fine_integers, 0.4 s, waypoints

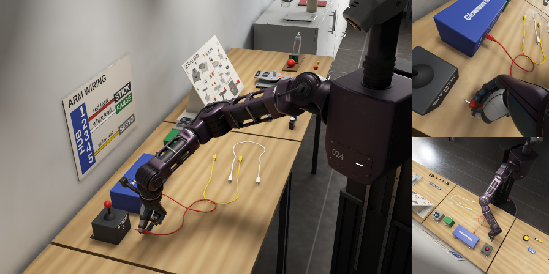R 440 -464 47, 52 7 -85, -78 -36 -51, 9, tips 13 27 104, 20 47 105, 5 49 105, -9 36 47, -18 35 43. Base. Camera 971 540 1003, -53 -68 -50, -78 63 -4
44038,-46446,4711,-22524,15124,-5795,882,1267,2671,10438,2005,4711,10516,510,4915,10493,-884,3620,4677,-1827,3479,4255,0,0,0

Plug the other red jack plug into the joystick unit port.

45609,-49161,4461,-22461,15126,-5696,0,1541,3707,10125,1846,3986,10227,487,4541,10354,-903,3640,4645,-1791,3476,4256,7,-8,1
